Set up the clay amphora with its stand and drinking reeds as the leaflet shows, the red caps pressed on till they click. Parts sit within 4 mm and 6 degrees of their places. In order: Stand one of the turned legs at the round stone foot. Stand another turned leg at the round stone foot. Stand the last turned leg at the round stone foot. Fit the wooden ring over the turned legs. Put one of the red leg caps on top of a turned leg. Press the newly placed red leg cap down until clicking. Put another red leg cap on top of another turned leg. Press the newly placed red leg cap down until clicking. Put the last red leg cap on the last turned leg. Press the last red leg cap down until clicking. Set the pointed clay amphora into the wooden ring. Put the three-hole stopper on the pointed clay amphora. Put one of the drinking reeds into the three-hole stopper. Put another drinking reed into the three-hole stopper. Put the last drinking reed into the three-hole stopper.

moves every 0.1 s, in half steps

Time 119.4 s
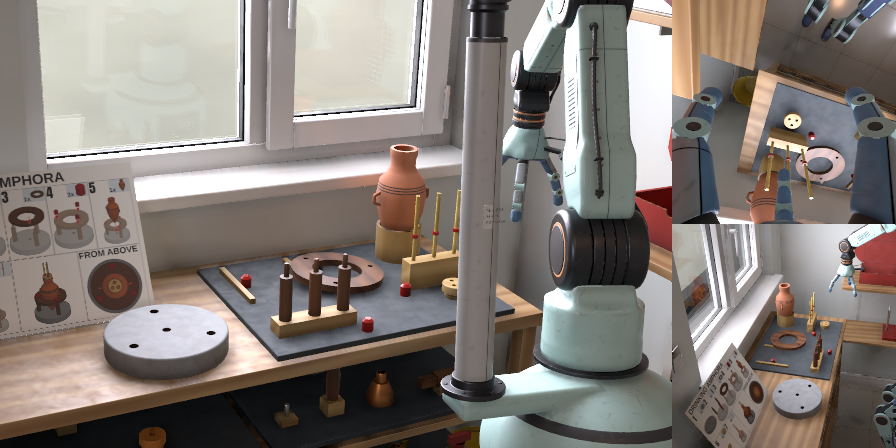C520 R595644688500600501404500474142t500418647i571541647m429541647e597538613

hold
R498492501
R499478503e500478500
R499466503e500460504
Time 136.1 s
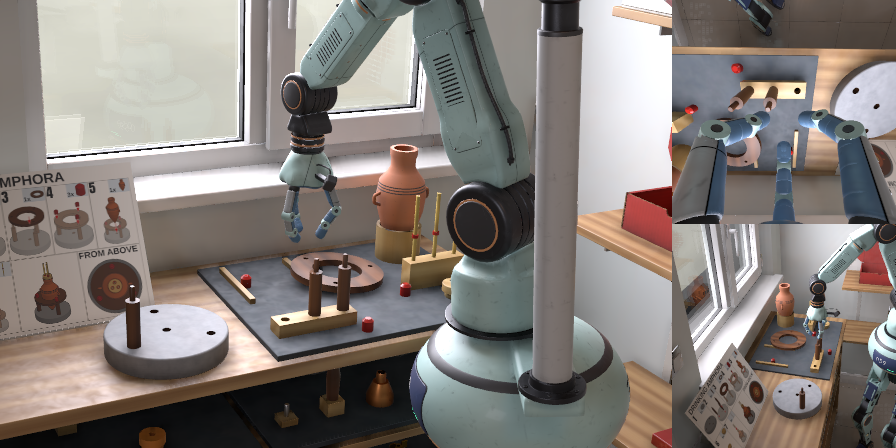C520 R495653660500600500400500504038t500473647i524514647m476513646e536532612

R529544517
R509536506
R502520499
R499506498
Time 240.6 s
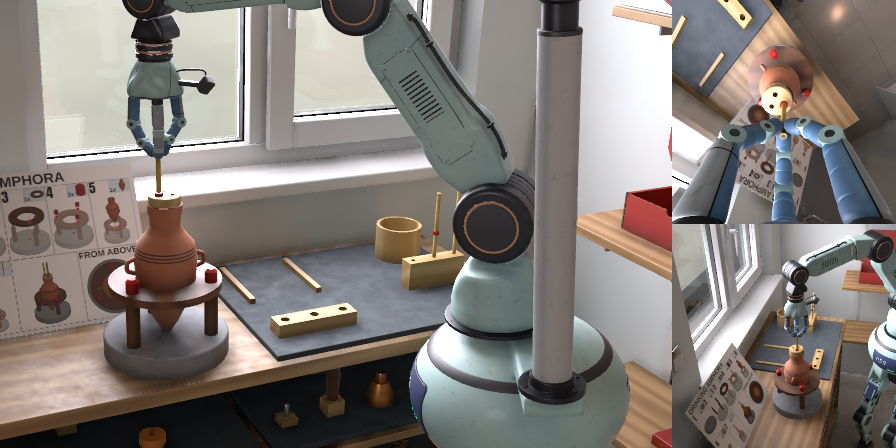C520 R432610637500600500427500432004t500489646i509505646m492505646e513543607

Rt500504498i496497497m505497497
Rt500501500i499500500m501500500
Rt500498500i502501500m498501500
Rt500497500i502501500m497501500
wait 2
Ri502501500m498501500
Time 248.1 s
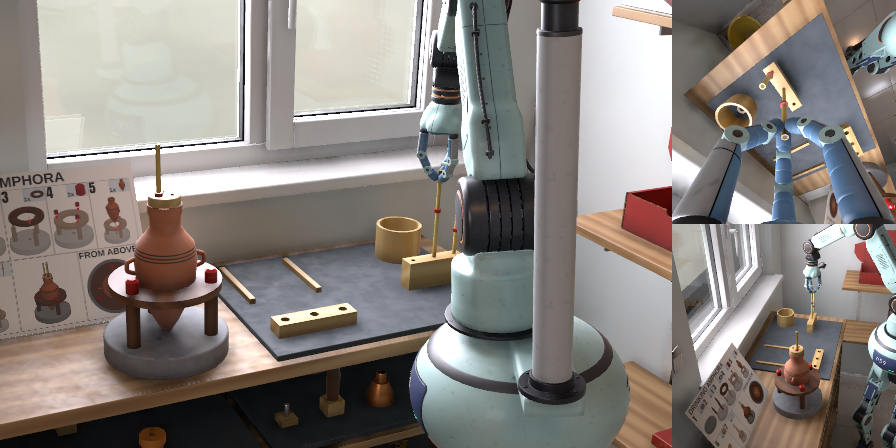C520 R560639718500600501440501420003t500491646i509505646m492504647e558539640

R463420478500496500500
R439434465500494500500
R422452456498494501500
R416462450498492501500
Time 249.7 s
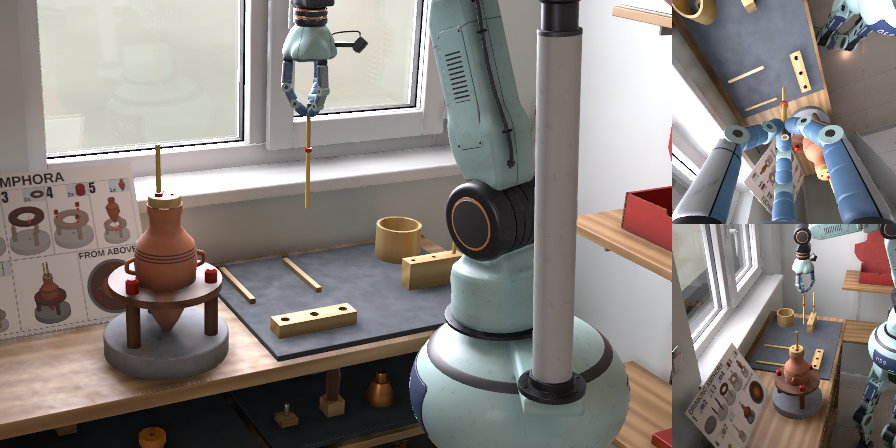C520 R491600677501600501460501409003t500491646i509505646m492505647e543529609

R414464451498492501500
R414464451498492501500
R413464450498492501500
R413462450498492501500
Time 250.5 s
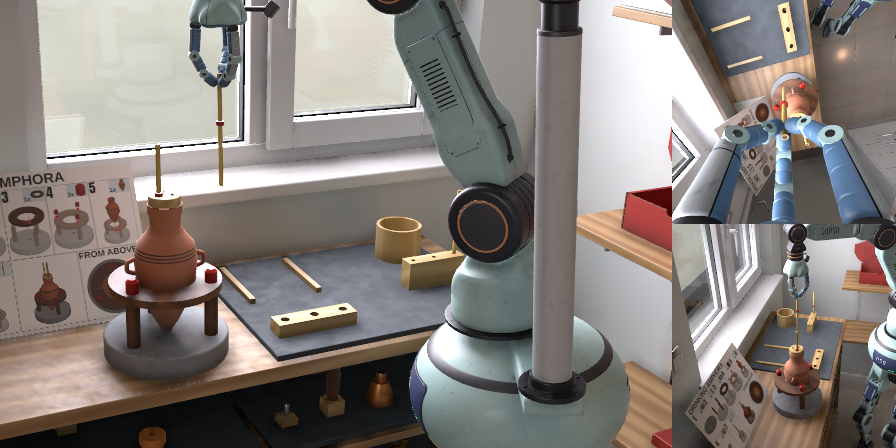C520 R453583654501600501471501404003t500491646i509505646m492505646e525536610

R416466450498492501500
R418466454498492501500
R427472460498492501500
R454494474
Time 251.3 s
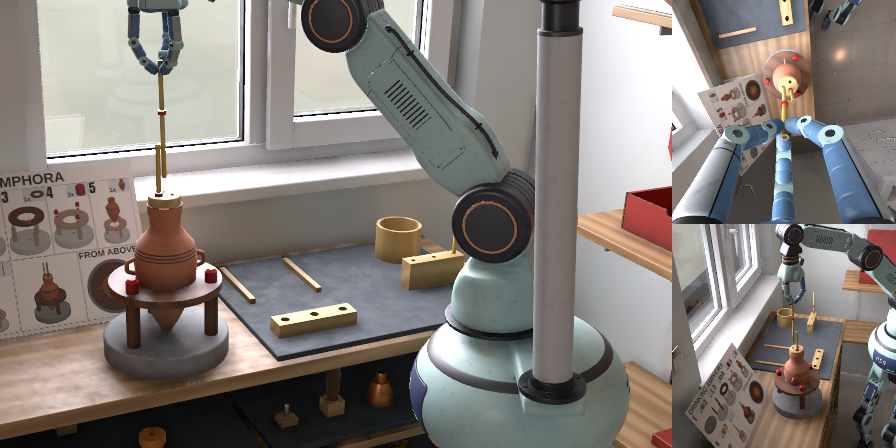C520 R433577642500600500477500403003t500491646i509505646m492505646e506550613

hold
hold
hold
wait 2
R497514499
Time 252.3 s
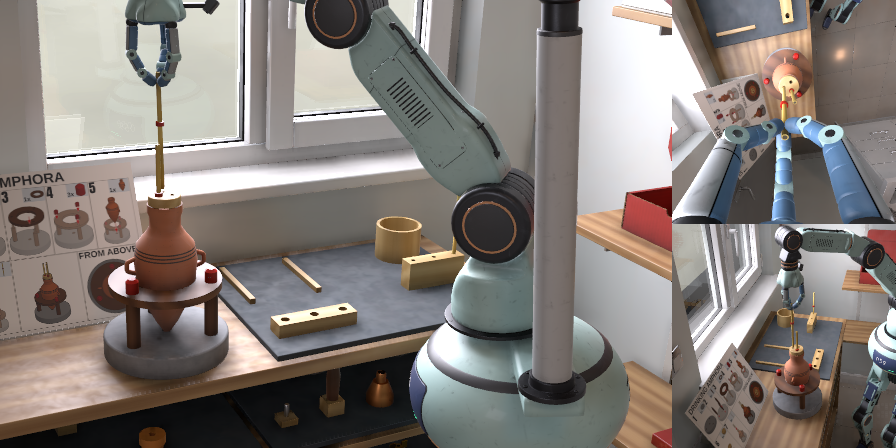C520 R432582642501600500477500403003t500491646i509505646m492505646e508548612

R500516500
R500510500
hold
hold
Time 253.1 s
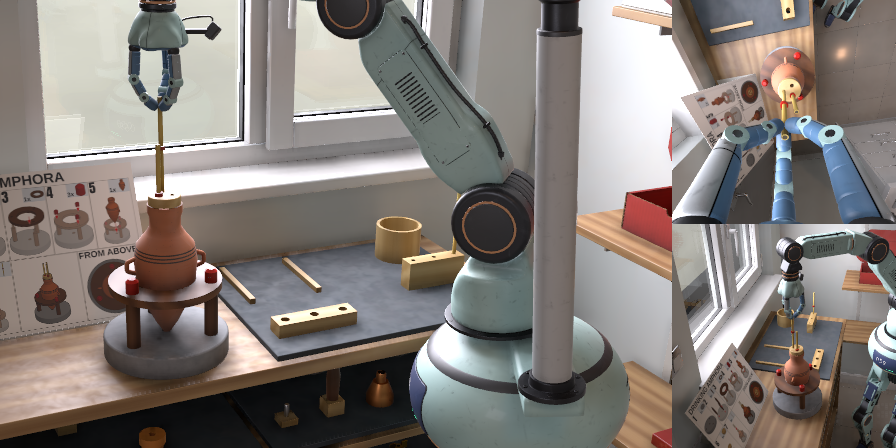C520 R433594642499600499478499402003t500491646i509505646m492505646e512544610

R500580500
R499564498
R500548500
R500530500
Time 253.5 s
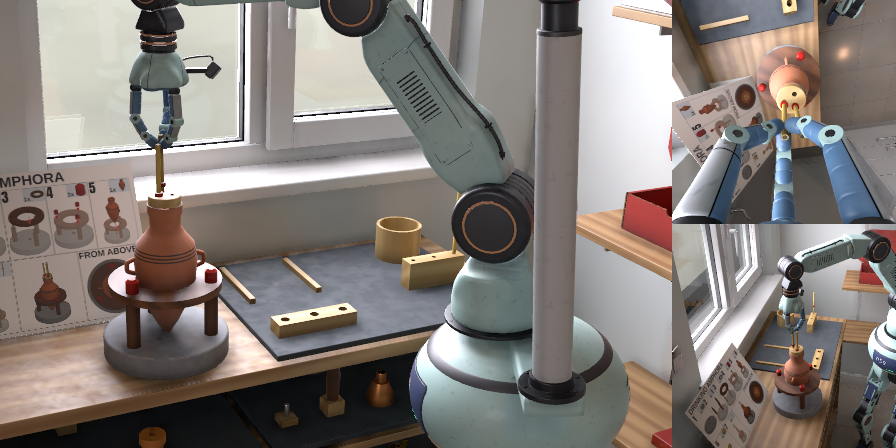C520 R432609642499600500478500402003t500491646i509505646m492505646e513543609

R500514500
hold
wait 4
R498500501
hold
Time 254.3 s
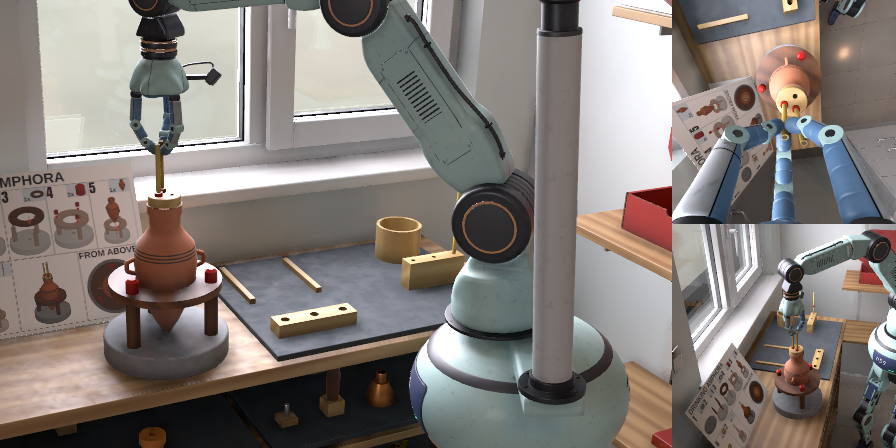C520 R432611642499600500478500402003t500491646i509505646m492505646e512543609

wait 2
Rt500504498i494497497m506497497
Rt500501500i499500500m501500500
Rt500498500i502501500m498501500
Rt500496500i503502500m497502500
Rt500495499i504502499m496502499
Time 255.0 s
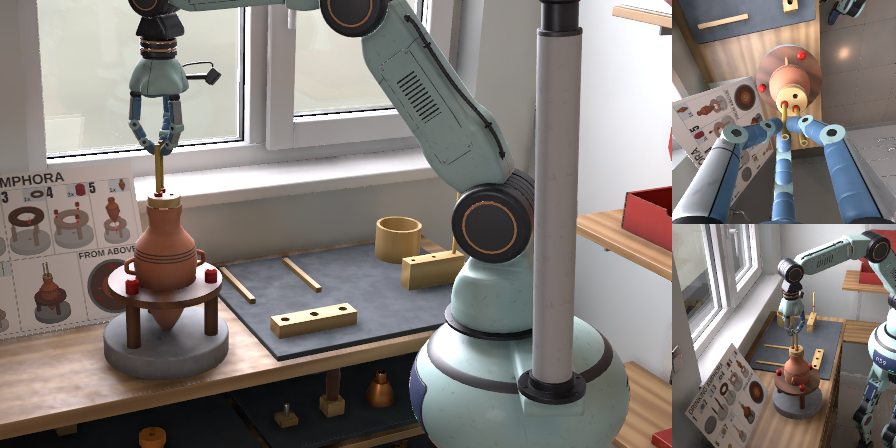C520 R432611643499600500478500402007t500489647i511506647m490506647e512543609

hold
Rt500498500i501501500
Rt500499501
hold
Rt500499500
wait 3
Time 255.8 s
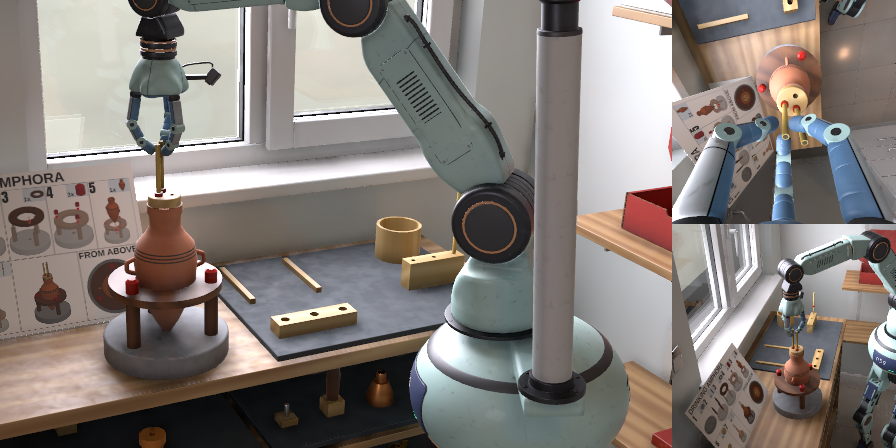C520 R432611643499600500478500402014t500484646i513508646m487507646e512543609

R500476500
R507454503t500499500i501501500m498501500
R539466521500504500500
R573492542499506498500
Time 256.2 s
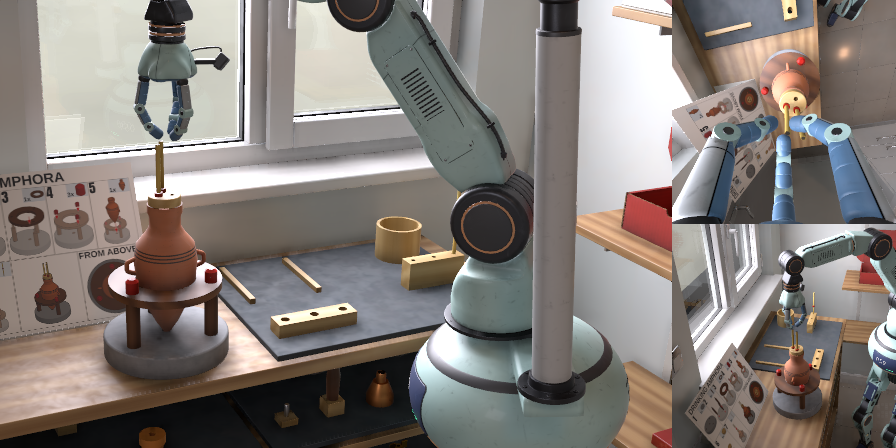C520 R438604646499600500476500403017t500483646i514508646m485508646e515541609

R590510553499506498500
R593518553500506500500
R590520553500506500500
R590520553502506499500
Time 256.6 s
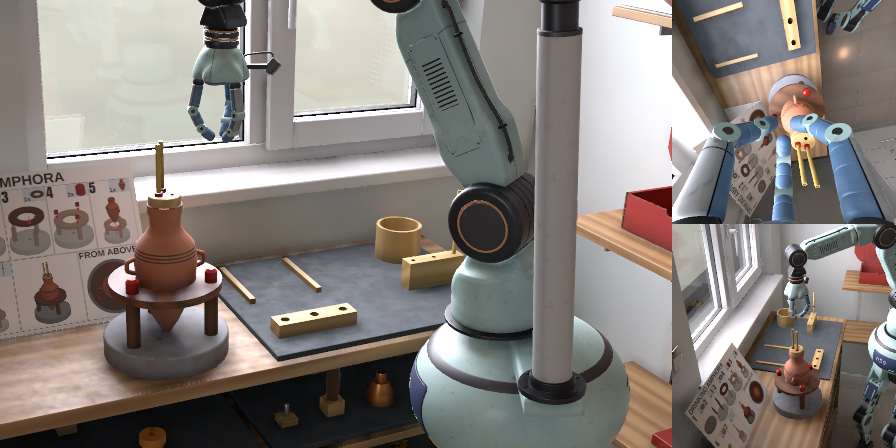C520 R458608658499600499472499404017t500483646i514508646m485508646e528534610

R590520553502506499500
R594522555501508497500
R594522555501508497500
R594522555501506497500
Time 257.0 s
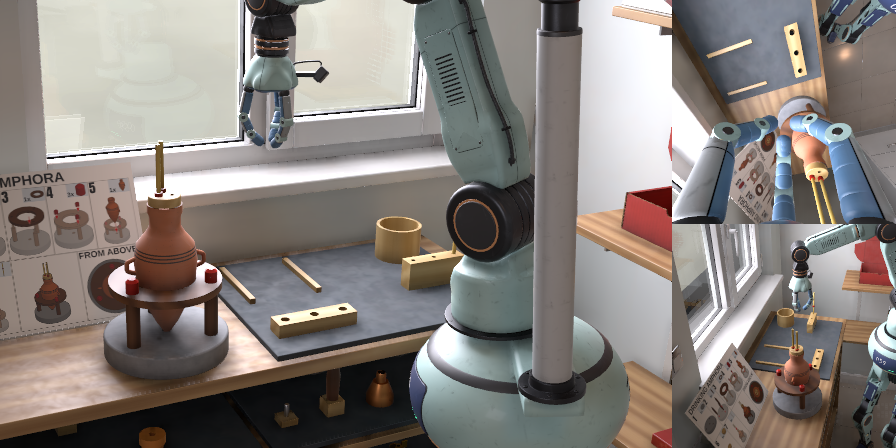C520 R479613670499600500466499406017t500483646i514508646m485508646e537531610

R590520553500506500500
R590520553500506500500
R594522555502508499500
R592522552501508497500
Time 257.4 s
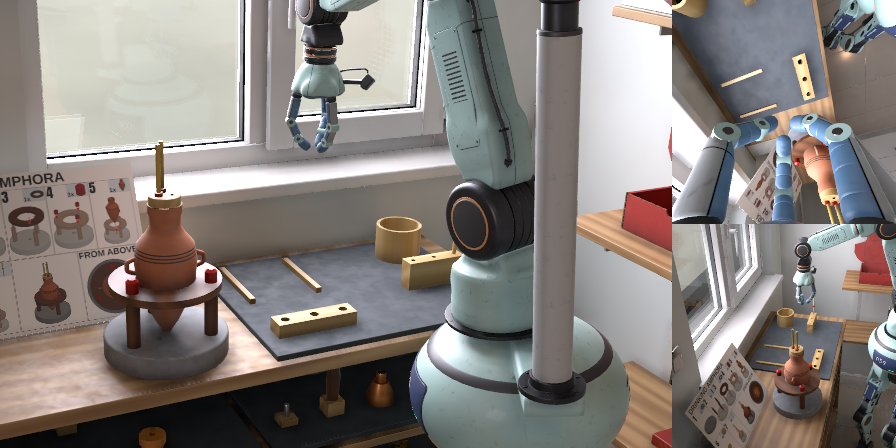C520 R499618682499600499461499408017t500483646i514508646m485508646e543530612

R590520553501506497500
R592520554502506499500
R594522555502506499500
R593522553501506497500
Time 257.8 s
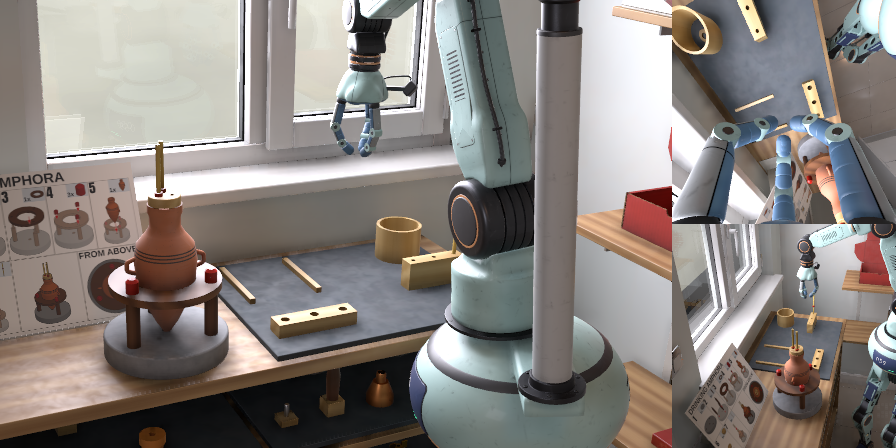C520 R520623694499600499457499410017t500483646i514508646m485508646e547530617

R592522554501508497500
R589522554502508499500
R592522554502506499500
R593522553501506497500
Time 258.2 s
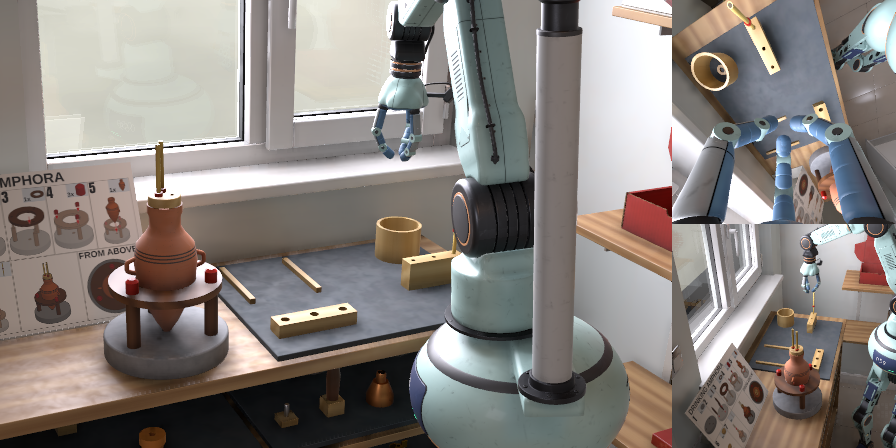C520 R540628706499600500452499412017t500483646i514508646m485508646e551532626

R594522555501506497500
R590522553502506499500
R592522554502508499500
R588526552502508499500
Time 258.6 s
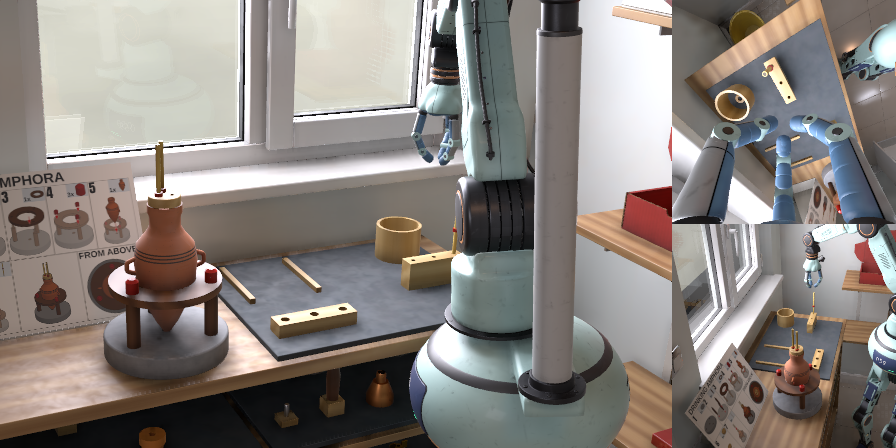C520 R561633718500600500448499415017t500483646i514508646m485508646e557537637

R574544544
R554558531502504499500
R526552517
R508540505
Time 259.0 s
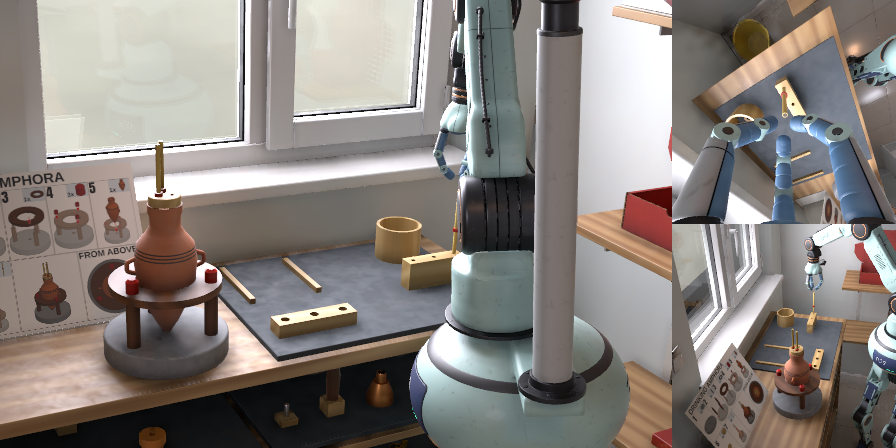C520 R571643724500600500446500416017t500483646i514508646m485508646e563543647

R499520498
R499506498
hold
R500500500
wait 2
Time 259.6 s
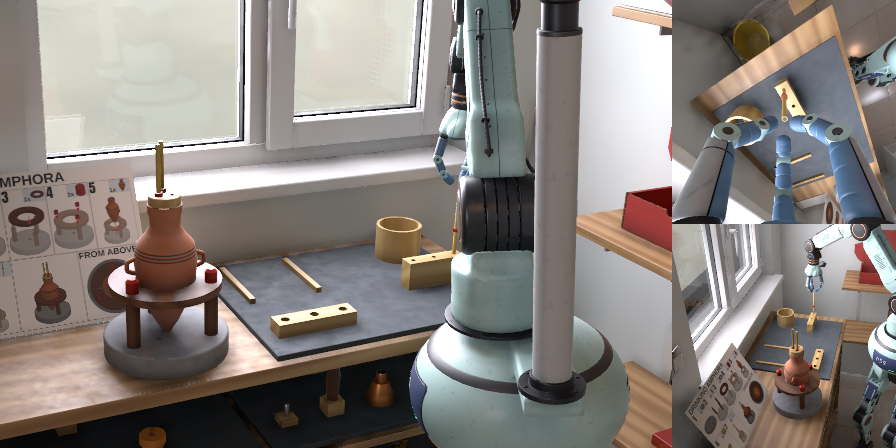C520 R571645724500600500446500416017t500483646i514508646m485508646e563544647

R503518501
R507536500
R506536499498498501500
R502530499
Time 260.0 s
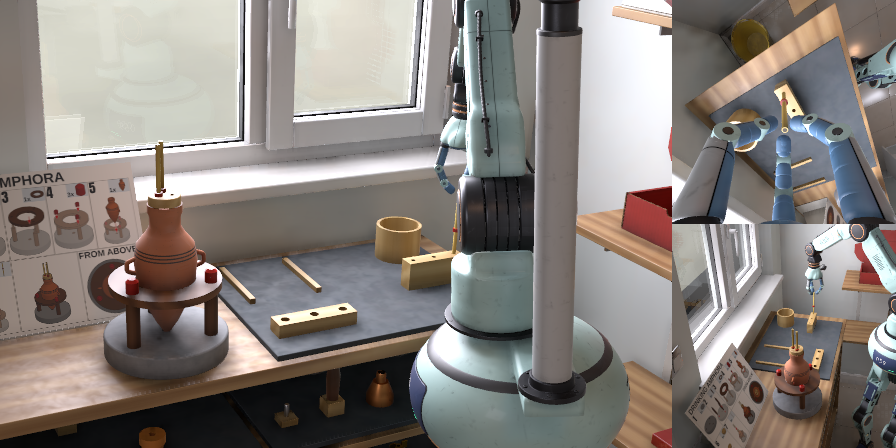C520 R572651724500600500446500416017t500483646i514508646m485508646e563546650

R500516500
hold
R500500500
Rt500505500i496498500m504498500
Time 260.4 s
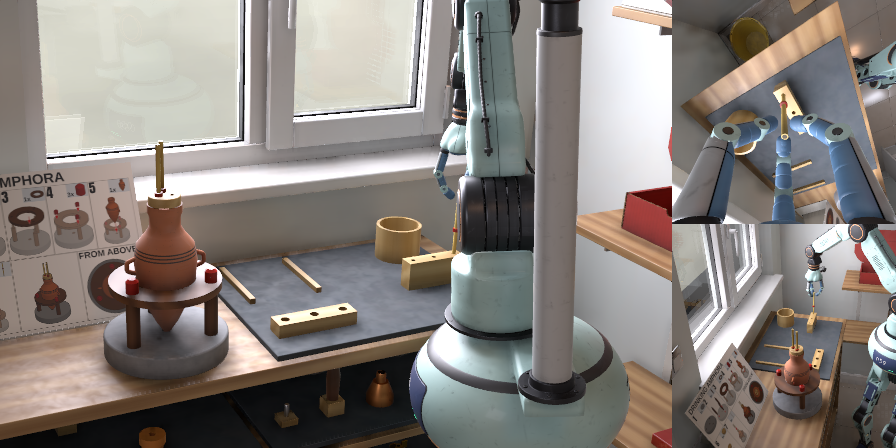C520 R572653724500600500446499416017t500483646i514508646m485508646e563546651

hold
Ri496498500
Rt500505500i496497500m504498500
Ri496497500m504498500
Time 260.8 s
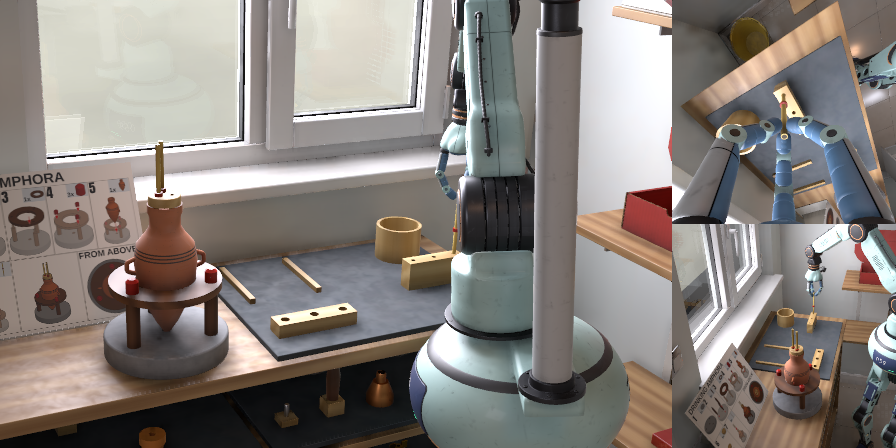C520 R572653724500600500446499416008t500489646i510506646m489506646e563546651

Rt500505500i496497500m504498500
Rt500501499i498499499m502499499
Rt500504497i494496496m506497496
Rt500507495i490494493m510494493
Rt500508495i489494493m510494493
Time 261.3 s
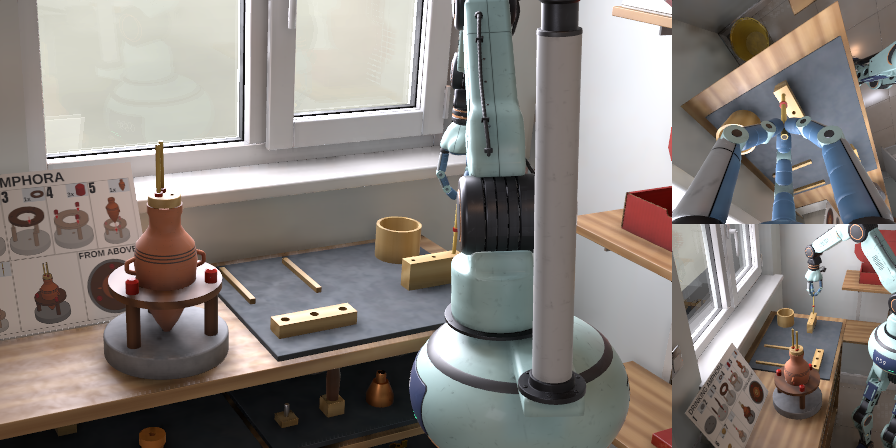C520 R572653724500600500446499416003t500491646i508504646m491505646e563546651

Rt500508496m510494494
hold
Rm510495495
hold
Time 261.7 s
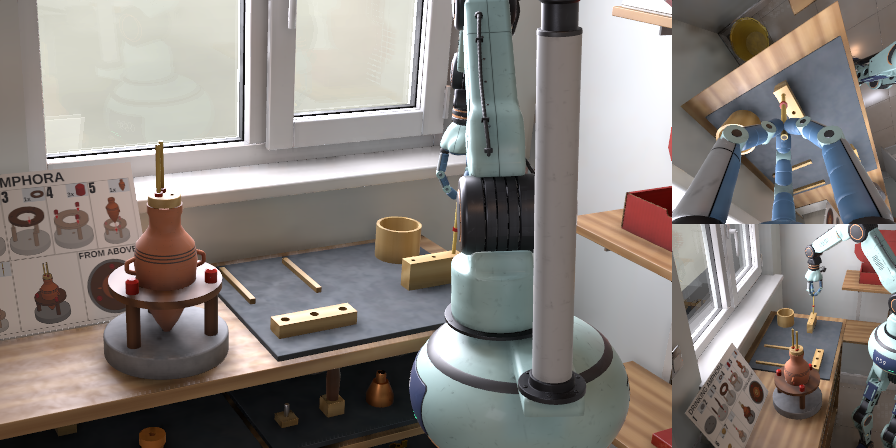C520 R572653724500600500446499416003t500491646i508504646m491505646e563546651

hold
R500478500
R500452500
R500430500
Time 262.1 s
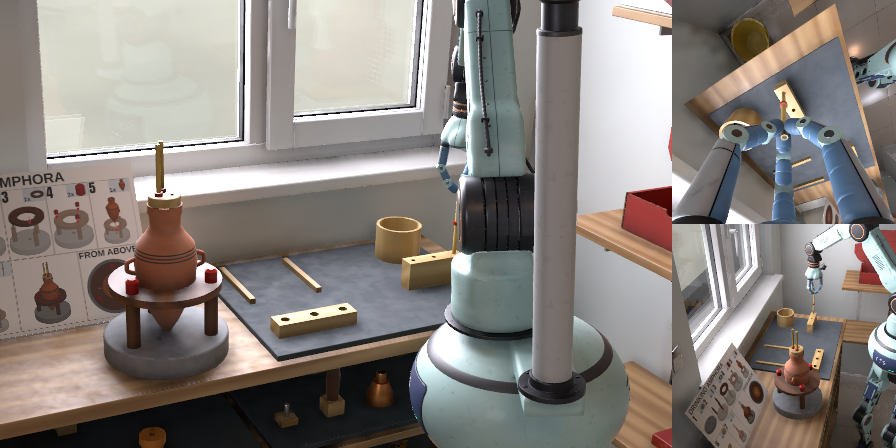C520 R572648724500600500446500416003t500491646i508505646m491505646e563545649

R496420498
R482416490
R466420479499500498500
R442436465
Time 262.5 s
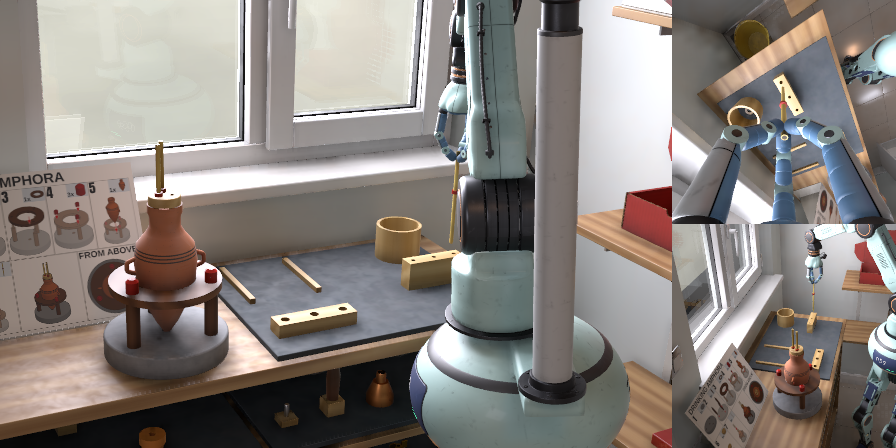C520 R568630722500600500446500416003t500491646i508505646m491505646e561539640

R424456452
R417464448500502500500
R417464448
R417466448
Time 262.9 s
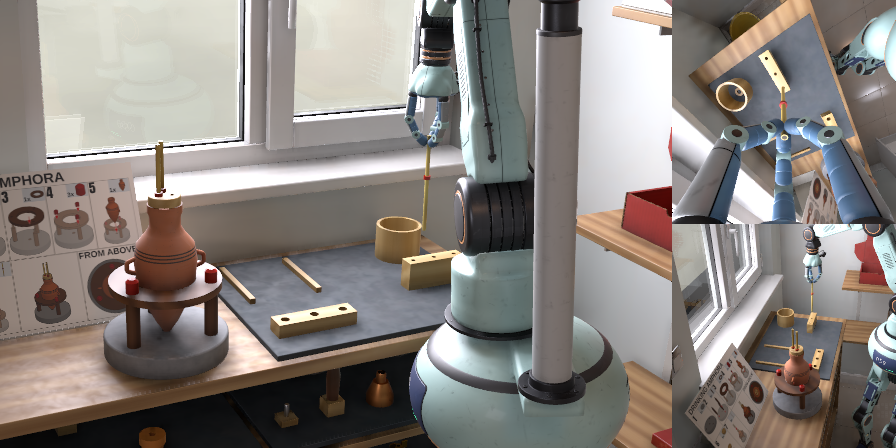C520 R553622712501600501445501416003t500491646i508505646m491505646e555533628

R414466447
R415466449
R415466449
R417466448497502499500
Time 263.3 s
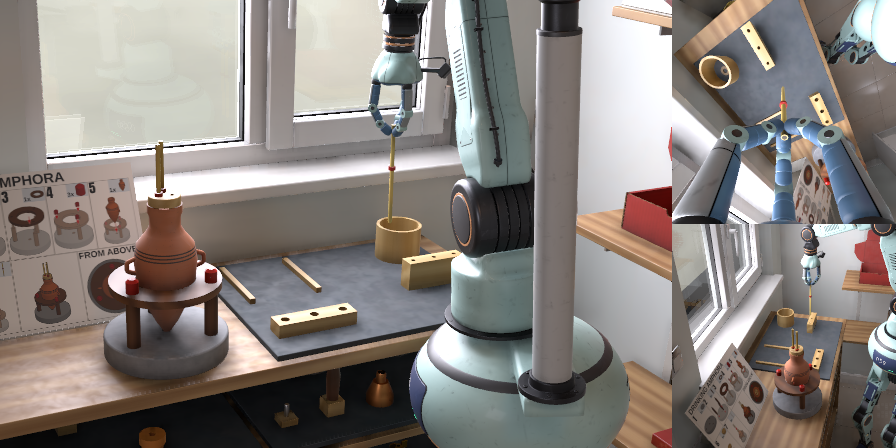C520 R532613699501600500445501416003t500491646i508505646m491505646e551529617

R417466448
R417466448
R417466448
R416466450
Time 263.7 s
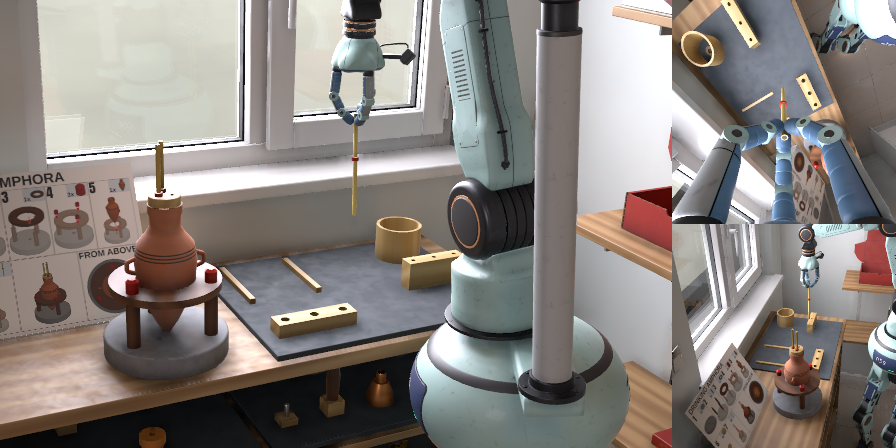C520 R513606687501600500445501417003t500491646i508505646m491505646e548528610

R416466450
R415464449
R414464447
R414466447498502501500
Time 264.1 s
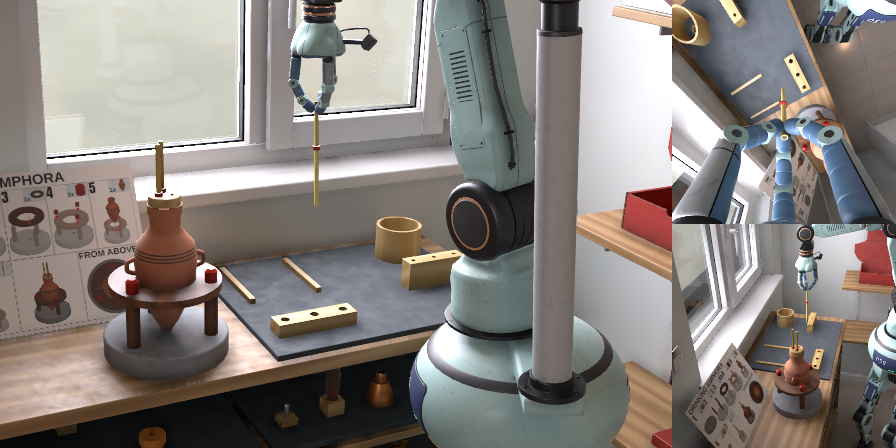C520 R495598675501600500445501417003t500491646i508505646m491505646e545528606

R415466449
R415466449
R414466447
R414468447
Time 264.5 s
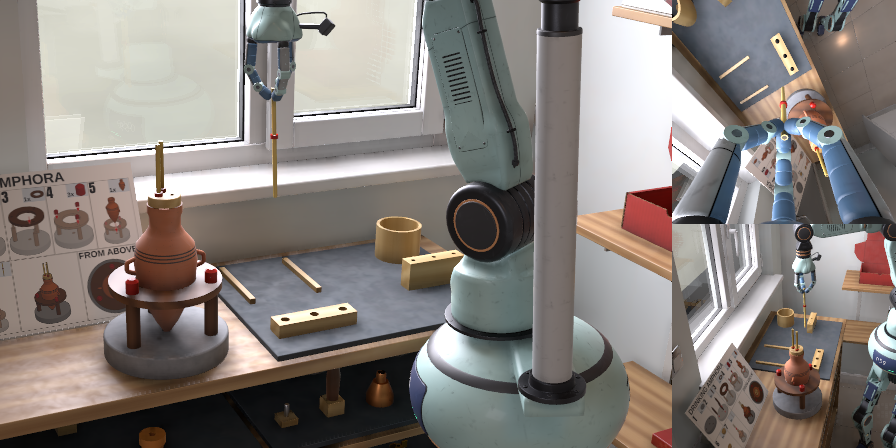C520 R476590663501600499444500417003t500491646i508505646m491505646e540529606

R415466449
R415466449500502500500
R415466449
R417468448
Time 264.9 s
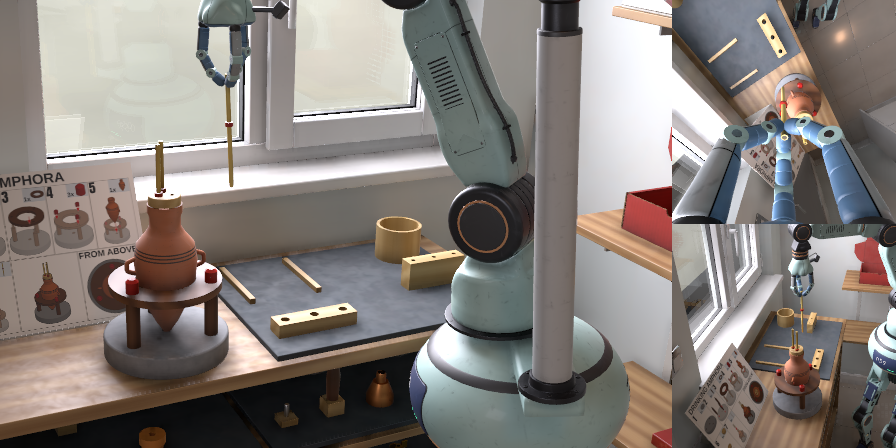C520 R457582651502600500443501418003t500491646i508505646m491505646e529533608

R418468449
R419470451
R430476458
R456494473
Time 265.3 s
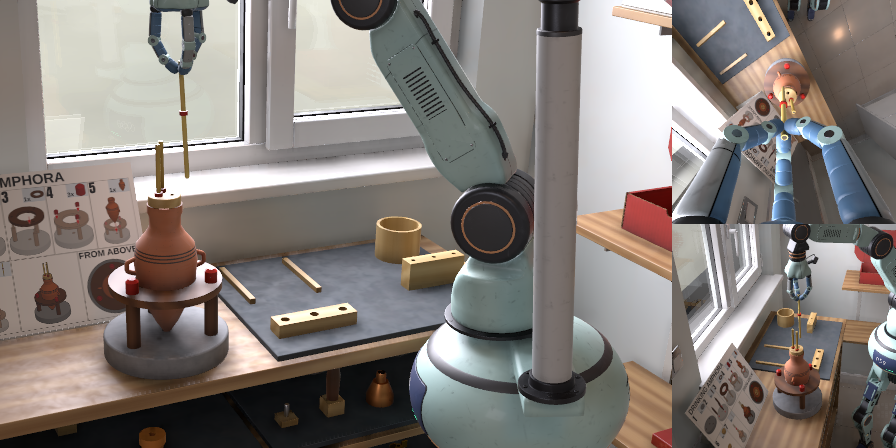C520 R440576640502600500443501418003t500491646i508505646m491505646e514542609

R481510488
R496510498
R500504500
hold
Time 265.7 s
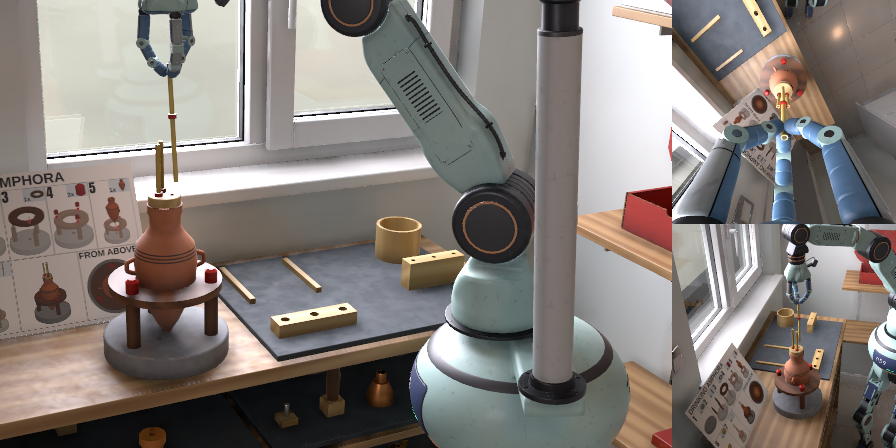C520 R438577639501600499443500418003t500491646i508505646m491505646e513543609

hold
hold
Rt500507497i490495494m510494494
hold
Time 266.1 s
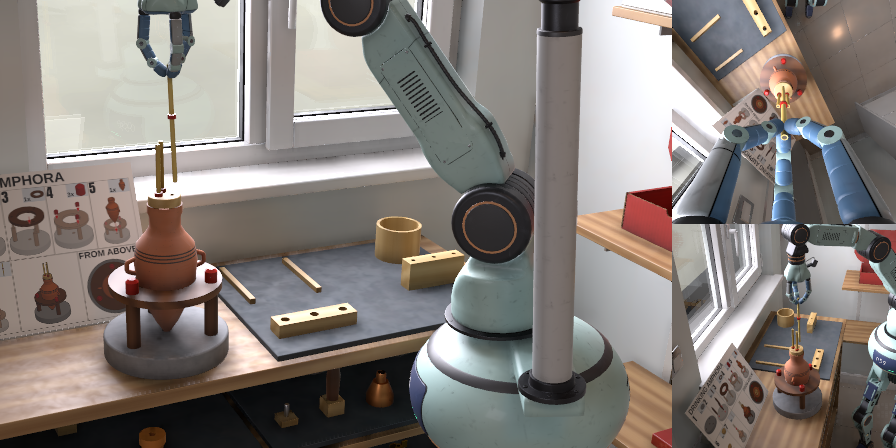C520 R438577639501600499443500418003t500491646i508505646m491505646e513543609

hold
R494512501
R488522500
R491522501
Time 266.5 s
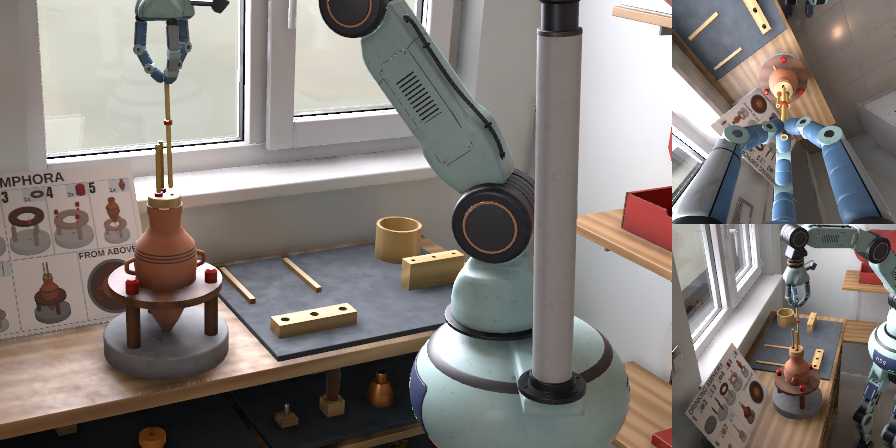C520 R436580639501600499443500418003t500491646i508505646m491505646e512544609

R497520499
R502520499
R502518499
hold
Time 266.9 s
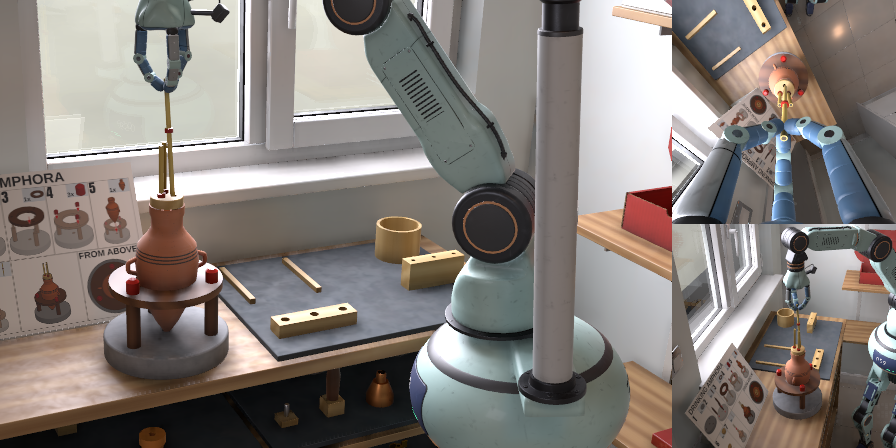C520 R436583639501600499443500418003t500491646i508505646m491505646e513543608

R498508501
hold
hold
R499492498
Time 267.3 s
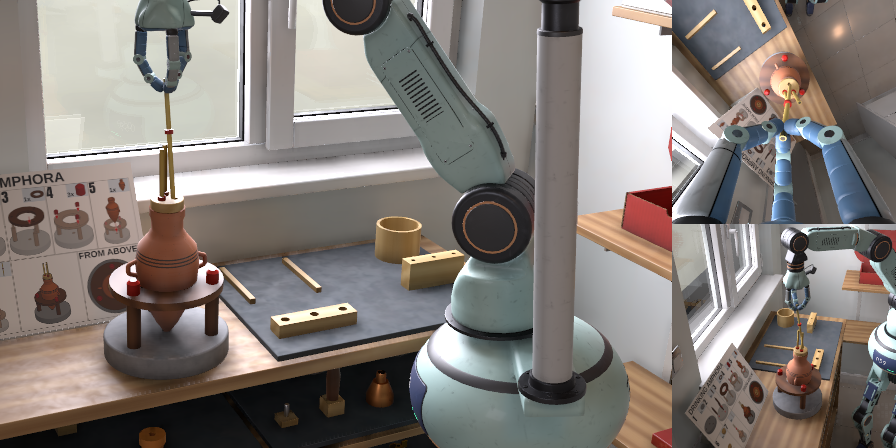C520 R436583639501600499443500418003t500491646i508505646m490504646e513543608

R499478498
R500474500
R500476500i491495495m511496494
R500486500
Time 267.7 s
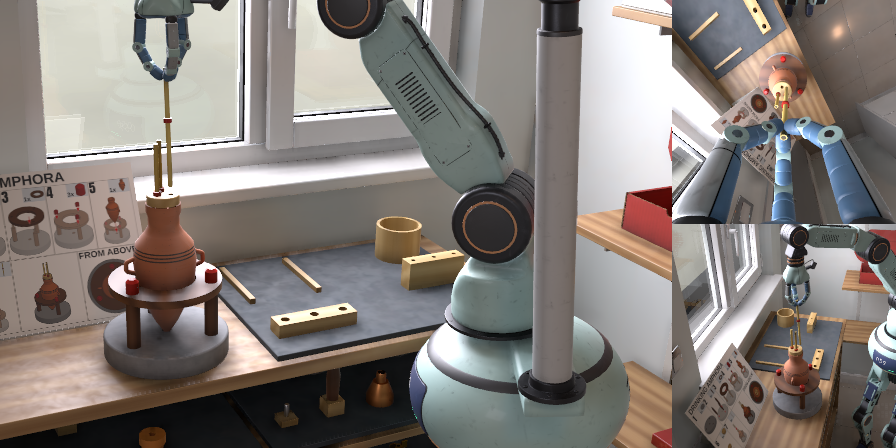C520 R436578639501600499443500418003t500491646i508505646m491505646e512544609

R500494500
hold
hold
hold
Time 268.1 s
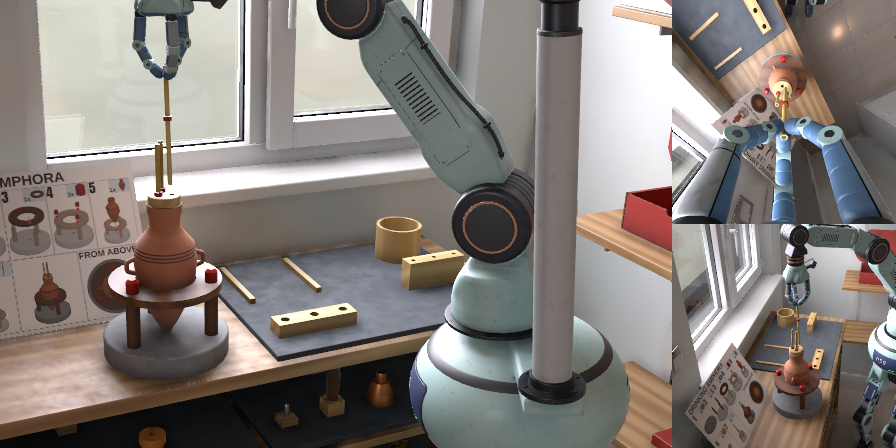C520 R436578639501600499443500418003t500491646i508505646m491505646e511544609

hold
hold
R500510504
R503518510
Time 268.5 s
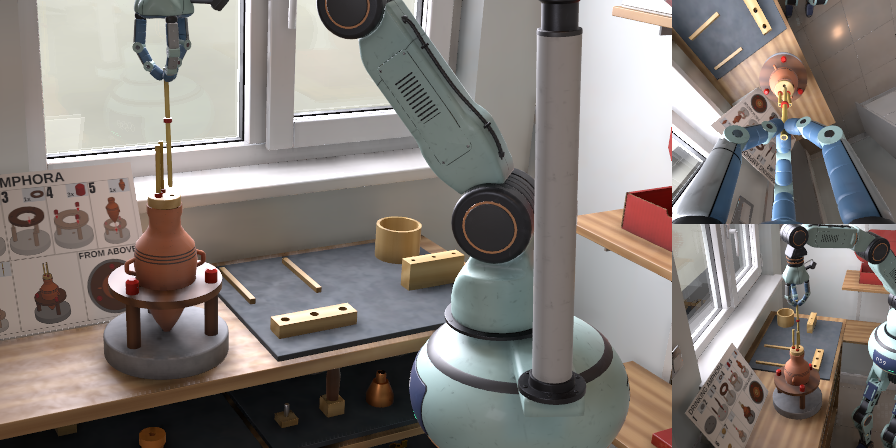C520 R436579639501600499443500418003t500491646i508505646m491505646e512544609

R504520507
R502520503
R500518500
R500518500
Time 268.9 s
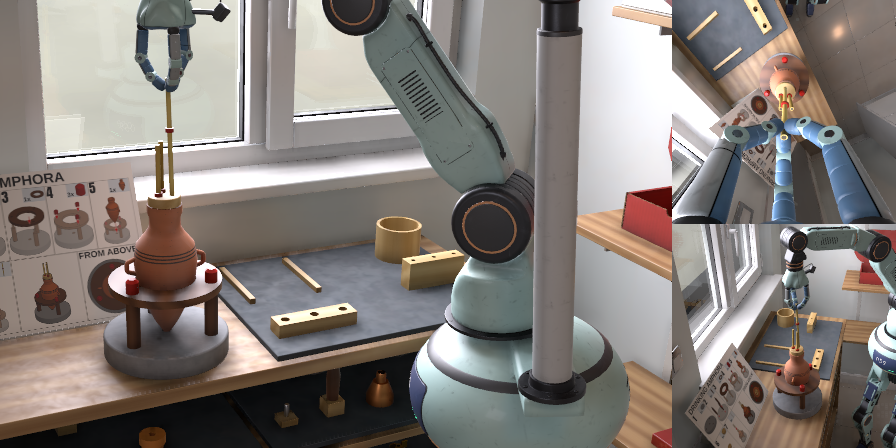C520 R437584640501600499443500418003t500491646i508505646m491505646e513543609

hold
hold
R500500500
hold
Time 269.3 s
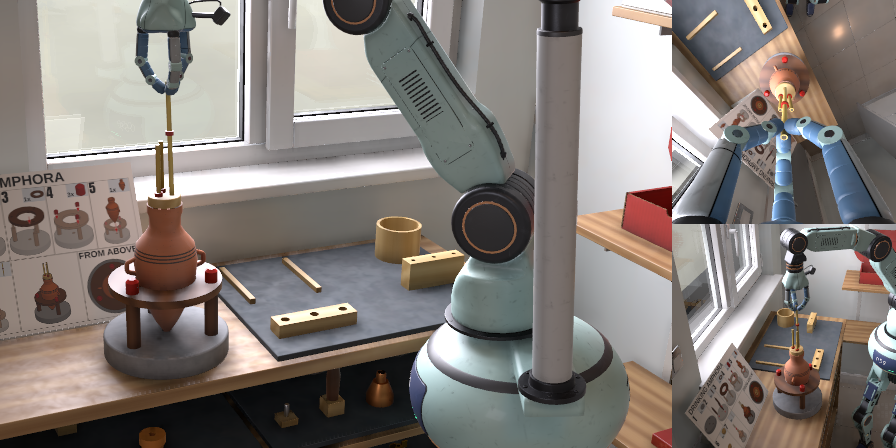C520 R437584640501600499443500418003t500491646i508505646m491505646e514542609

R500502500
R502516496503500501500
R505534492504500502500
R505548492504500502500
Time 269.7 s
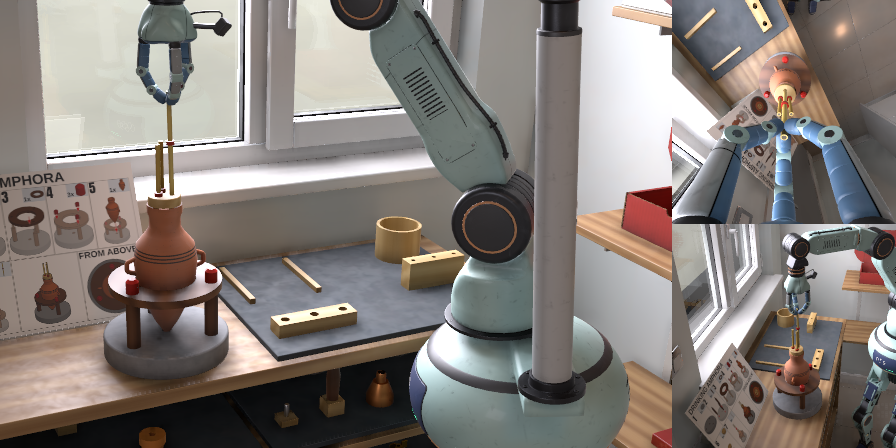C520 R437590639500600501443501418003t500491646i508505646m491505646e516541607

R503560493
R501568497501500502500
R500570500
R500558500
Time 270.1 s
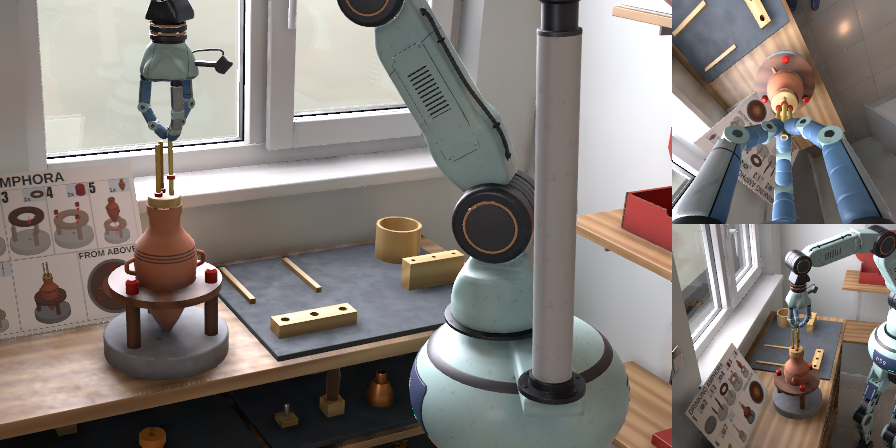C520 R437603639500600502443501418003t500491646i508505646m491505646e518539606

R500540500
R500532500
R500522500
R500512500
